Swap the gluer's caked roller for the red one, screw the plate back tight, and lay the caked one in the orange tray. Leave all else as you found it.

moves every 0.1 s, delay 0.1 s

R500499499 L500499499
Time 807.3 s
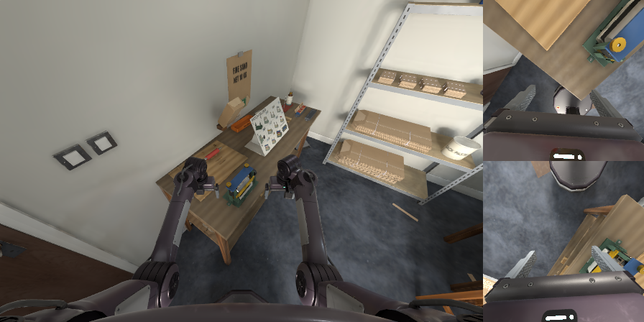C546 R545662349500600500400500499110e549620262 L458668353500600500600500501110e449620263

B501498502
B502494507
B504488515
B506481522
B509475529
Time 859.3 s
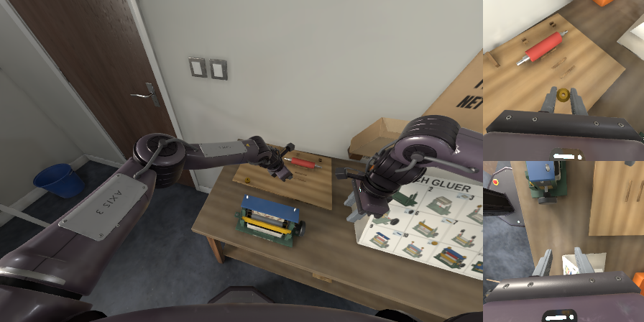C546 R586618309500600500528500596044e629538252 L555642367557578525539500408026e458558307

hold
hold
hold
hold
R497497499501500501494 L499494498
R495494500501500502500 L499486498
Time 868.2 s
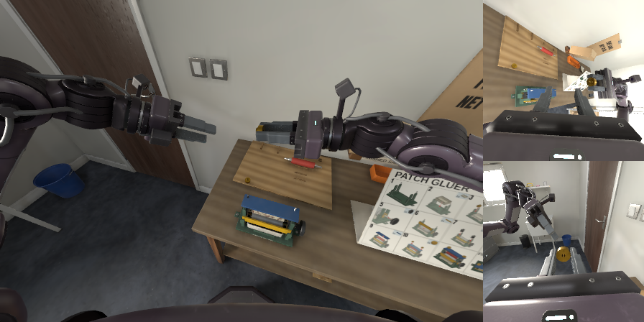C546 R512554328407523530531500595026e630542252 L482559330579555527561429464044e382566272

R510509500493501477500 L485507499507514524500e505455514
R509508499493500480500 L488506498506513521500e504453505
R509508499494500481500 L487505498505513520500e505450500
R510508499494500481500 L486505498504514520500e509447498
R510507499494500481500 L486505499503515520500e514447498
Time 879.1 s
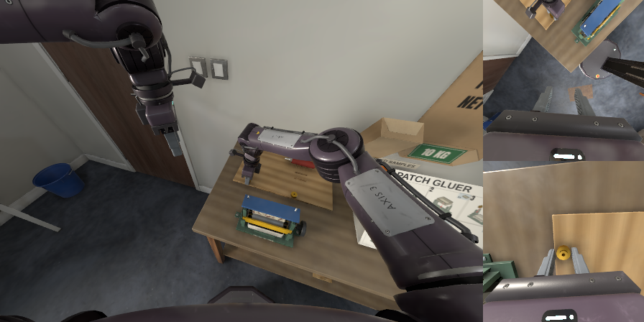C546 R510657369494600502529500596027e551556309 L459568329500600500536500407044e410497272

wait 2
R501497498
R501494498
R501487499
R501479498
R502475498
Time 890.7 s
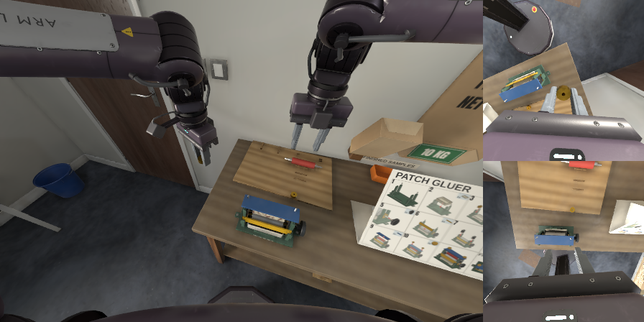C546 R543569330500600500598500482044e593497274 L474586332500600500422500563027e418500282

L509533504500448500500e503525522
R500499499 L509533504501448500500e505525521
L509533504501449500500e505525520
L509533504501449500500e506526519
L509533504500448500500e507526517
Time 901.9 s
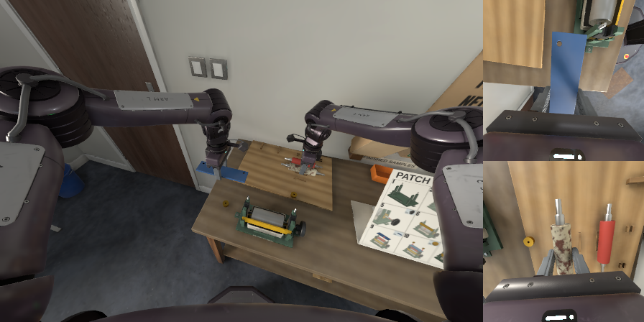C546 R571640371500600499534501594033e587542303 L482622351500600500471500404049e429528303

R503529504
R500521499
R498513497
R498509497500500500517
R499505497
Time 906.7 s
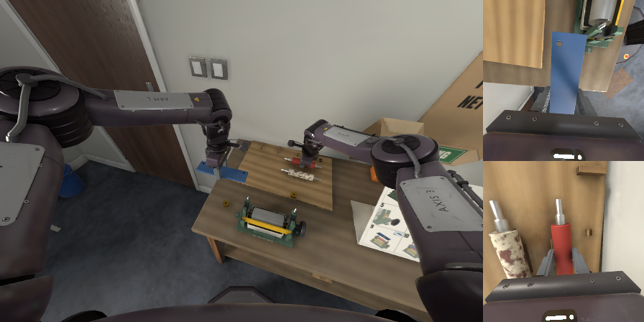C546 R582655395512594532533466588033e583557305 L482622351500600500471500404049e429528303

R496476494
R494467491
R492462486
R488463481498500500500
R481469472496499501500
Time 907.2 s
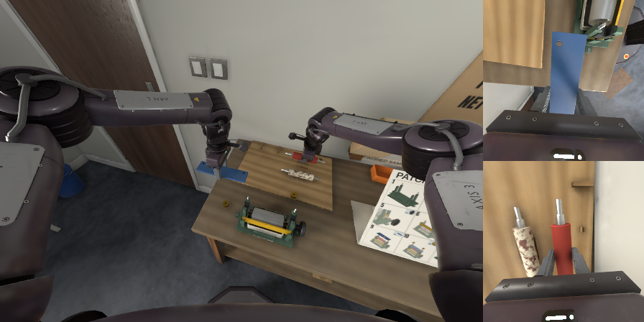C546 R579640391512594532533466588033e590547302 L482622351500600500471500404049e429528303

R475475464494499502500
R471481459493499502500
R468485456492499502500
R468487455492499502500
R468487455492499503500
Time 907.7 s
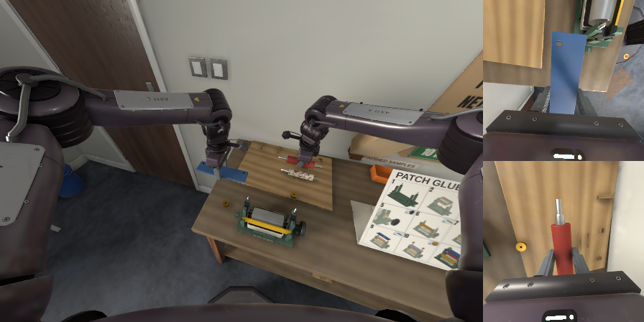C546 R564629371508597521532478592033e597537297 L482622351500600500471500404049e429528303

R468487455492499503500
R468487455492499503500e497489499
R468487455492499503500e494484499
R468488454492498503500e493485500
R467490454493499502500e491483500
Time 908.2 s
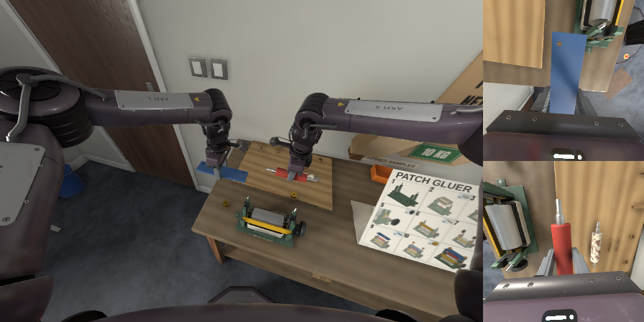C546 R548622347502600507530492595033e598531294 L482622351500600500471500404049e429528303

R468492455495499501500e491487501
R468495456496499501500e492495503
R469497458e492499505
R475499465e491500506
R481501472e491501506
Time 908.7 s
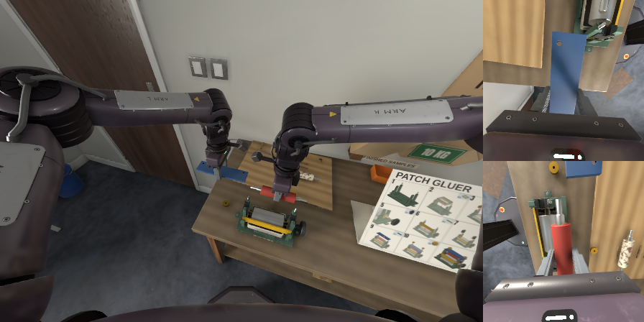C546 R531619324501600501529499596033e595526295 L482622352500600500471500404049e430528303

R487504481e493503505
R492506488e493505505
R496508494e496505504
R498508498
R500504499
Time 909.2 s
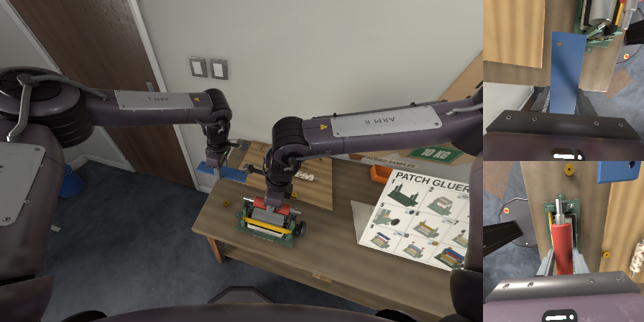C546 R526623317500600500529500596033e592527297 L482622352500600500471500404049e430528303

hold
hold
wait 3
R500499500
hold
R500499500
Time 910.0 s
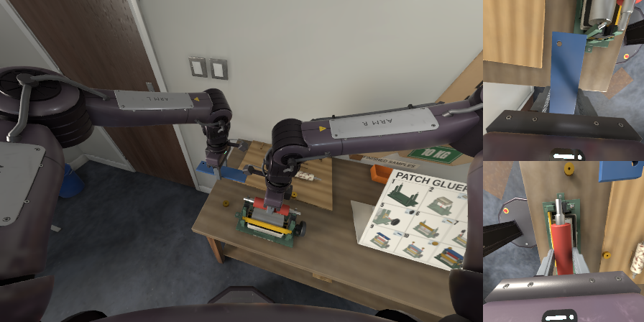C546 R526624317500600500529500596033e592527297 L482622352500600500471500404049e430528303

hold
hold
R499504498
R499509497
R500513498
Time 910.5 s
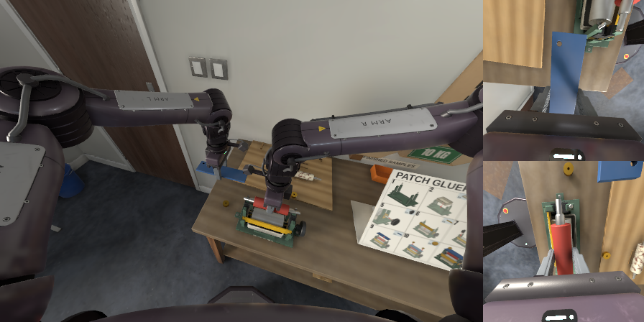C546 R526625317500600500529500596033e592528298 L482622352500600500471500404049e430528303

R500516499
R500514498
R500511499
R499510499
R499509499
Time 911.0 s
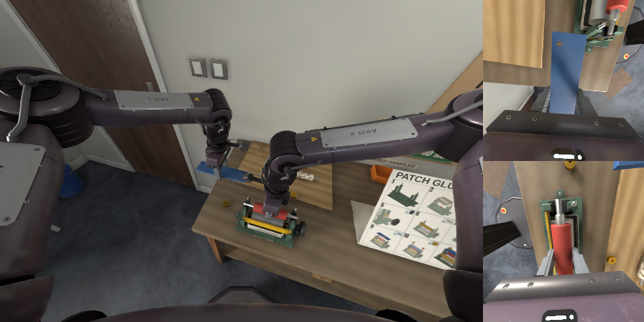C546 R526633317500600500529500596033e591532299 L482622352500600500471500404049e430528303

R500508499
R500507498
R500503498
hold
hold
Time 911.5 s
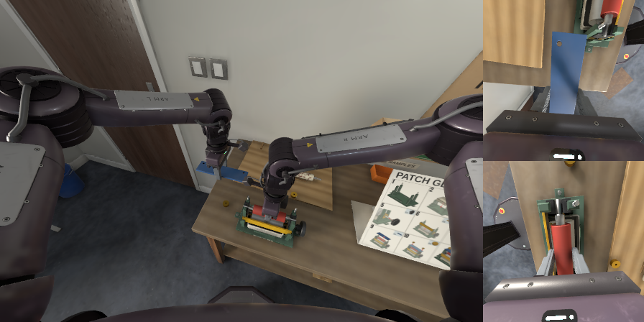C546 R526637317500600500529500596033e590535301 L482622352500600500471500404049e430528303

R500500499500500500517
hold
hold
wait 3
R499496498
R499491498
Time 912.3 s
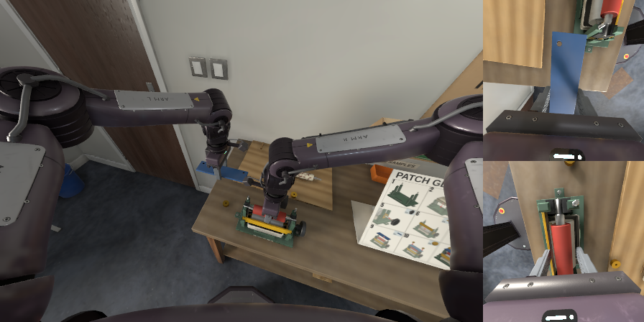C546 R526638317500600500529500596050e590535301 L482622352500600500471500404049e430528303

R500483499
R501473499
R508469506 L502498497
R520473517e512485488 L506498494
R530484526 L513499490
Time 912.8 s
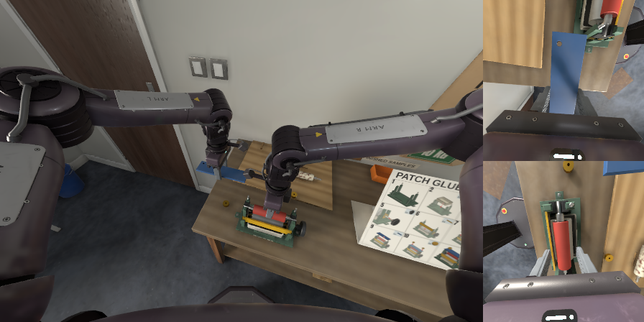C546 R528627318500600500529499596050e593530298 L482622351500600500471500404049e430528303

R536498532 L521499484e512498502
R537511532 L529499477
R535522530 L535499472
R531529527500500500494 L539499469
R527534524 L540499469
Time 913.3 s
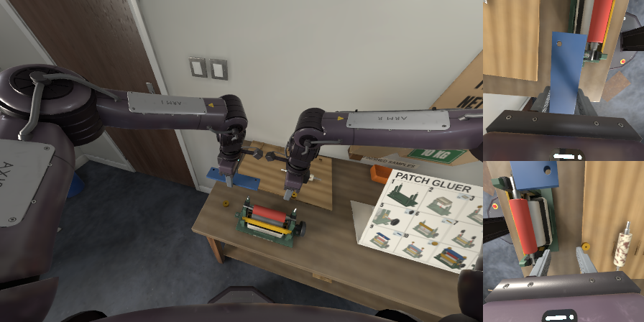C546 R546629335500600500529500596050e600531293 L495622342500600500471500404049e435527304

R524534521 L540499468
R520529518 L540499468e531500500
R514521513 L537499470e530501499
R509513507 L532499474
R504506503 L524500480
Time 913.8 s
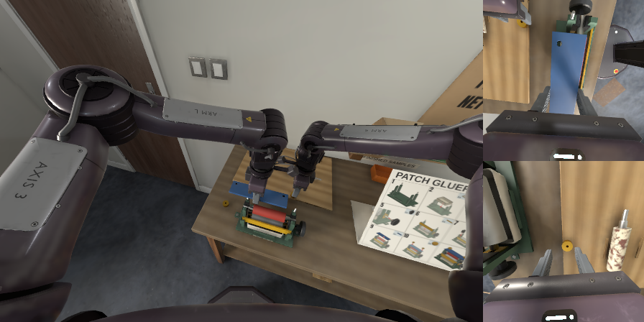C546 R558645346500600499529501596044e599539296 L517622325500600500471500404049e450528305

L516503485
L510506490
R499499499 L504508495
L500506499
hold
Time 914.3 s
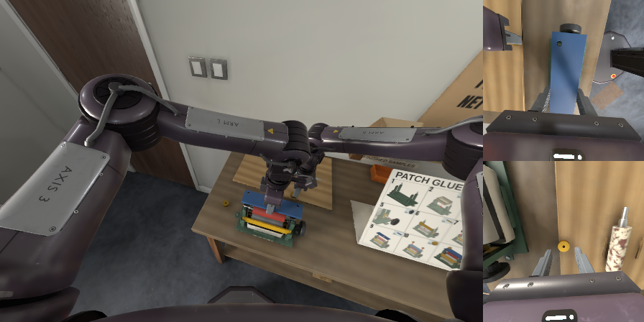C546 R560647348500600500529500596044e599540296 L526625319500600500471500404049e457531305

L498500499
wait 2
L499498499
hold
R498499499
hold
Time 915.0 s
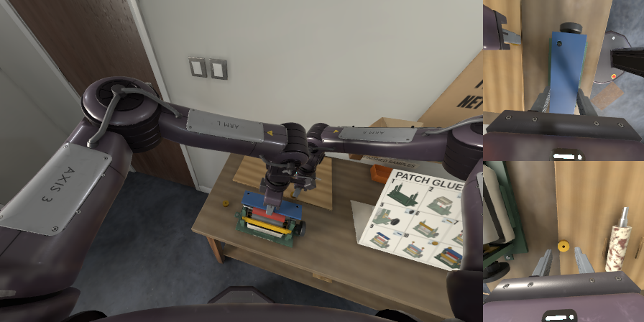C546 R560647348500600500529500596044e599540296 L526626319500600500471500404049e457532305

hold
hold
L499500499
L499502499
L498504499
L498504499
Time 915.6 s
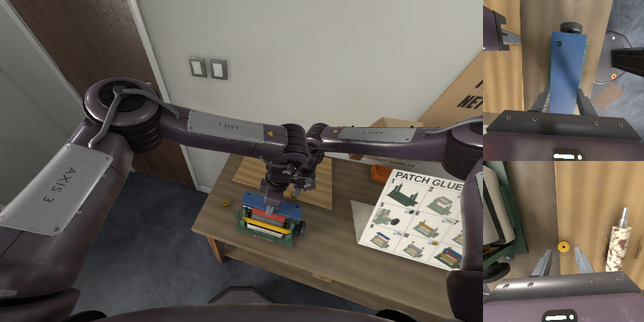C546 R560647348500600500529500596044e599540296 L526627319500600500471500404049e458532305

L499504499
L499504498
L499504498
L499504499
L500504499
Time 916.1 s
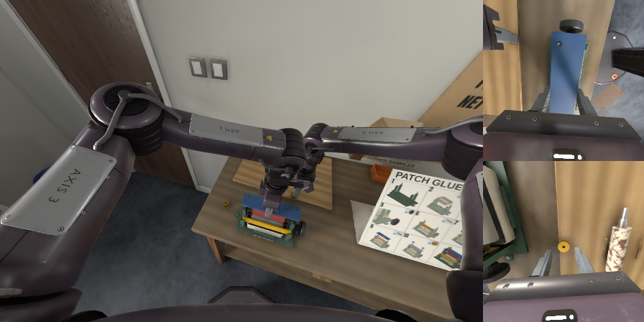C546 R560647348500600500529500596044e599540296 L526630319500600500471500404049e458534306

L499504499
L499504498
L499504498
L499502499
hold
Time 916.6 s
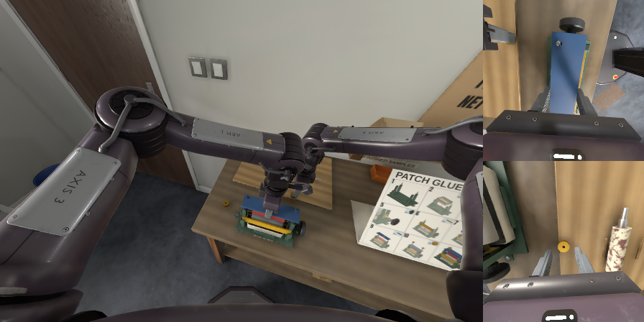C546 R560647348500600500529500596044e599540296 L526633319500600500471500404049e458535306

hold
L499500499500500500517
hold
hold
hold
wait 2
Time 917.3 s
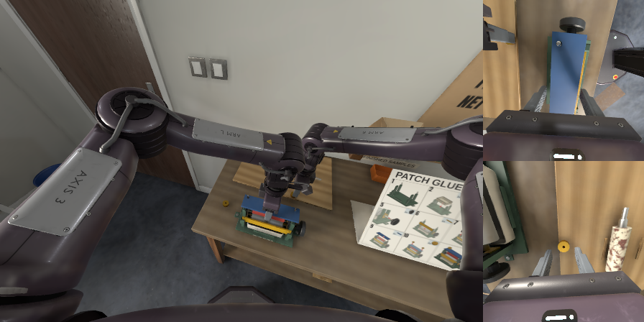C546 R560647348500600500529500596044e599540296 L526633319500600500471500404066e458536306

L499498498
L499494498
L498488499
L493479502
L485474506e486483498
L469481512e474485499
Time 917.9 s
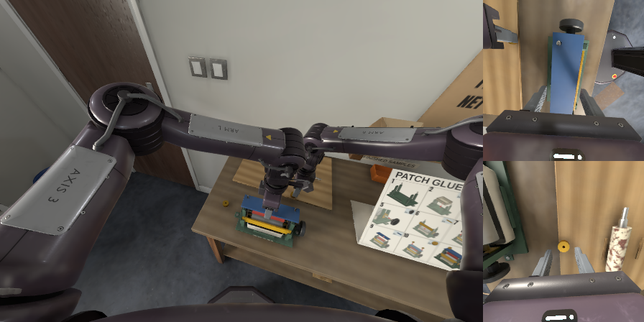C546 R559647348500600500529500596044e599540296 L525628319500600500471500404066e457533306

L456492518
L450498522
L450500522
L451504521
L454511519e471502496
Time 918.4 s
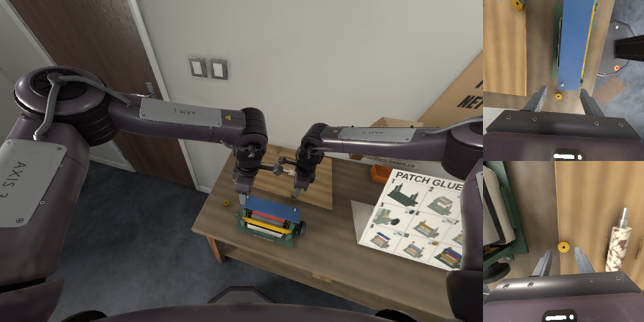C546 R560647348500600500529500596044e599540296 L503623329500600500471500404066e437528305

L463526515
L473538511500500500478
L483541506
L491537503
L495528501
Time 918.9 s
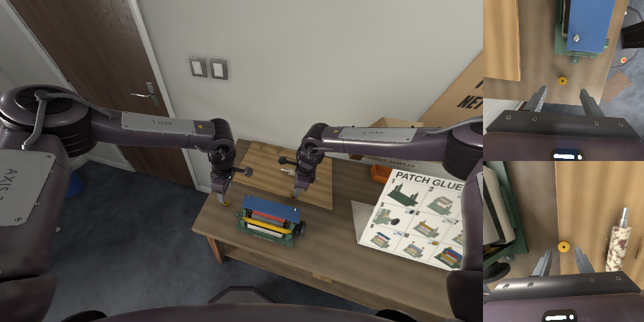C546 R560647348500600500529500596044e599540296 L485638337500600499471499404066e427535305

L498519499501500500500
L499512499
L499508499
hold
hold
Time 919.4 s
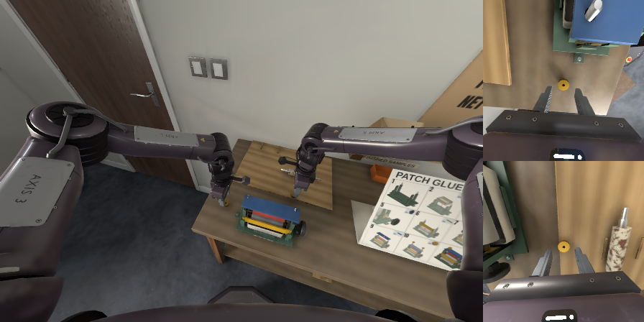C546 R560647348500600500529500596044e599540296 L484649338500600500471500404044e428542306

hold
R499504498 L499505499
R499510499 L499512499
R500515500 L499518499e509509503
R500518500 L499520500
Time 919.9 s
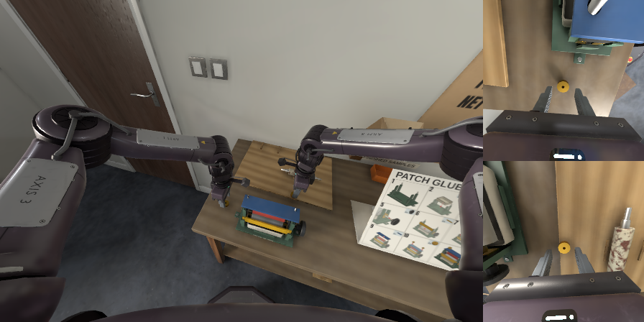C546 R560649348500600500529500596044e599541297 L484652338500600500471500404044e428543307

R500516499e498515503 L499518499
R500511498501500500460e500514501 L499513498500500500460
R499504499501500500460e499509501 L499505499501500500460
R499500499500500500460e497504502 L499501499501500500460
L499499499500500500460
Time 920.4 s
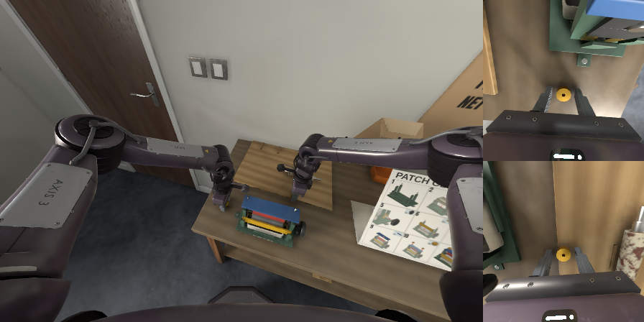C546 R560657348500600500529500596044e598547297 L484661338500600500471500404040e431548307

R499499499500500500461
hold
hold
R499494499 L499495499
R499488499 L499488499
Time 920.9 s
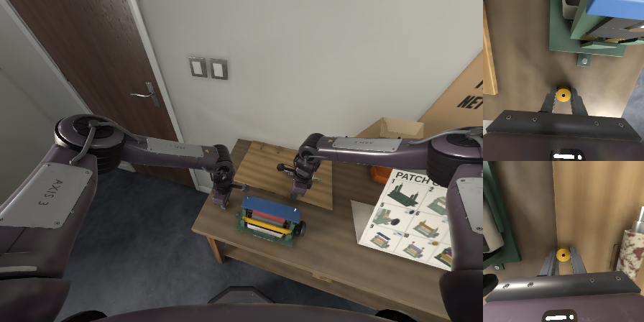C546 R560657348500600500529500596026e598547298 L484660338500600500470500404027e431548307

R499478498500499500500 L499478499500499500500
R499468497500496500500 L500468498500496500500
R498459492500486500500 L502459497500485500500e495481497
R495454486500475500500 L503453496500472500500e495480496
R493452482500466499500 L504449496500462500500
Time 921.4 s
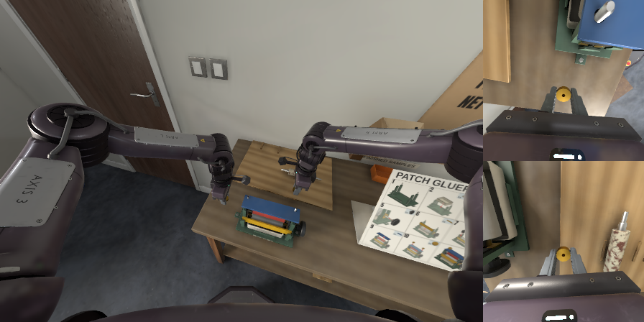C546 R559643346500600500519500598026e601539294 L484647338500600500481500402027e427541306

R492454478500461499500 L506450496500457500500e497484496
R489459472500460500500 L513454494499454500500e508475496
R486468465499462500500 L522461490499455500500e518471496
R486480459499468500500 L533474485500462500500e527476498
R485491458499475500500 L538488483500471500500e531491503
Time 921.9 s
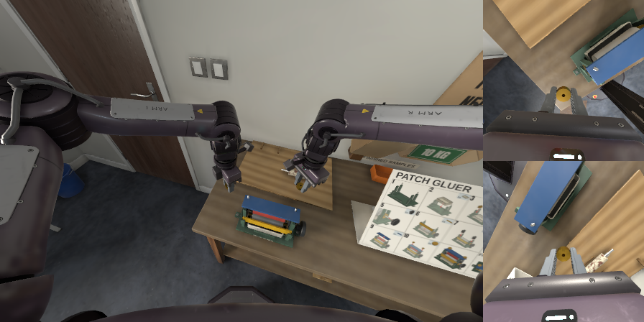C546 R554620333500600501451499587026e607525286 L491621335500600500558500418027e429527303

R487499464500481500500 L534498485500479500500e527503505
R489502473500487500500 L525503489500486499500
R492506484499493500500 L514507493500492499500
R495509492499497500500 L505510496
R497509497500499500500 L500509498500499500500
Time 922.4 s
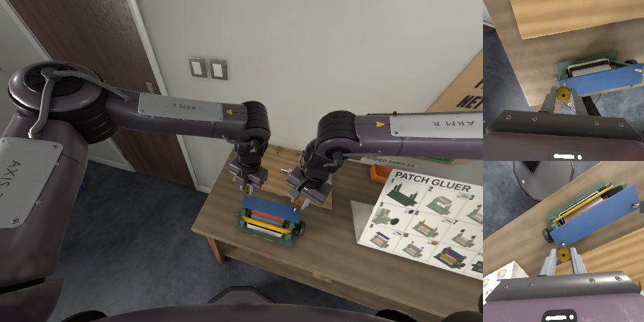C546 R548620317500600500425500566026e608524283 L507620329500600500583500444027e440527305

R498506499 L499506499
R500503498 L499503499
hold
R499499499
hold
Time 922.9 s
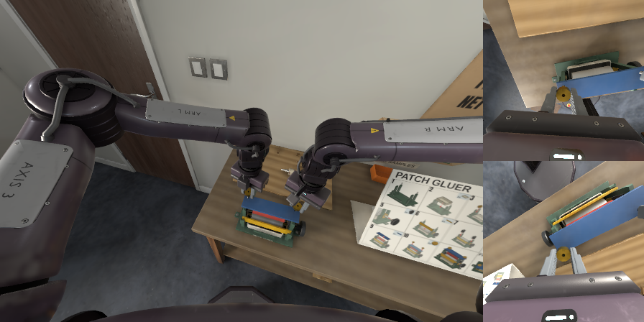C546 R548623316500600500425500566026e609525284 L507623328500600500584500445027e441529306

hold
hold
hold
R500501499 L499501499
R500502499 L499503499
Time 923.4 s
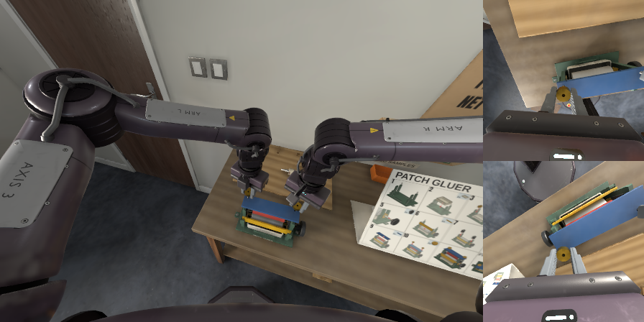C546 R548623316500600500425500566026e608525284 L507623329500600500584500445027e441529306

R499503500 L499504498
R499503500 L499504498
R499503499 L498504499
R499503499 L499504499
R499504499 L499504499
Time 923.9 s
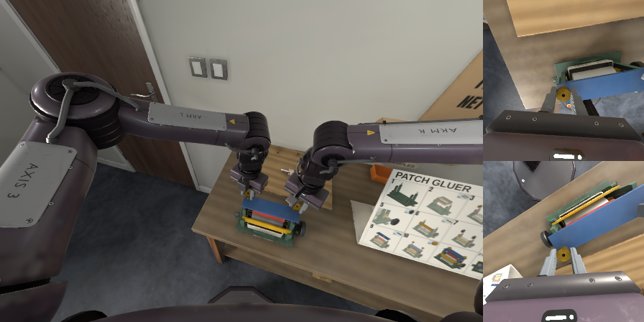C546 R548625316500600500425500566026e608526285 L507626329499600500584500445027e441530306

R499504499 L499504499
R499503498 L499504499
R499502498 L499504498
hold
hold
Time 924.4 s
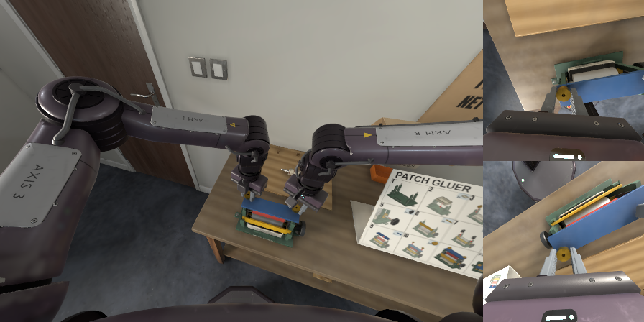C546 R548627316500600500425500566026e608527285 L507628329500600500584500445027e442532306

R499501499500524500500e498501502 L499500498500525500500e504493498
R499501499500549500500 L499500498500549500500
R499501499500558500500 L499500498500557500500e508486496
R499501499500559500500 L499500498500558500500
R499501499500559500500 L499500498500559500500e510484494
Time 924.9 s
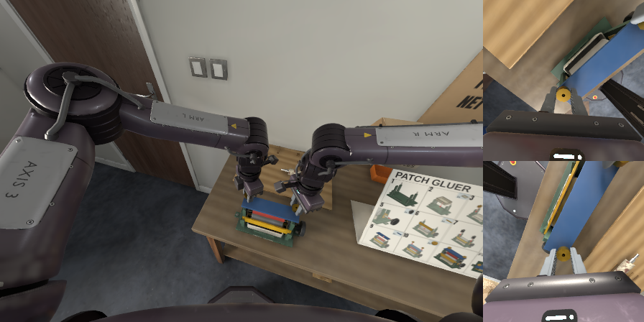C546 R548627316500600500484500599026e609529286 L507628329500600500529500404027e443527305

R499501499500559500500 L499500498500559500500
R499501499500559500500e500506502 L499500498500558500500e511484493
R499501499500559500500 L499501498500558500500
R499501499500559500500 L499501498500558500500
R499501499500558500500e500504502 L499501498500558500500e514485491
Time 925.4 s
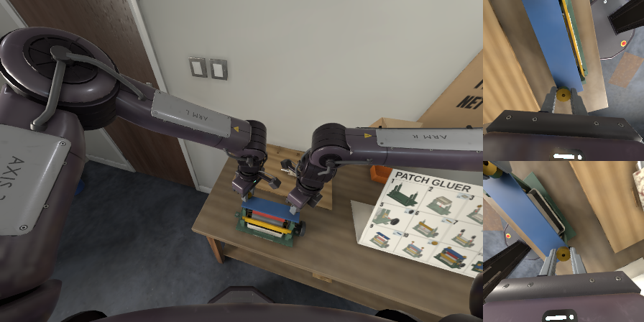C546 R548627316500600500582500558026e610532286 L507628329500600500427500432027e448518302

R499501499500558500500e496495502 L499501498500558500500
R499501499500559500500 L499501498500558500500e510493495
R499501499500559500500 L499501497500559500500e503500500
R499501499500559500500e500504501 L499501497500558500500e500503502
R499501499500559500500e498497501 L499501497500558500500e502501500
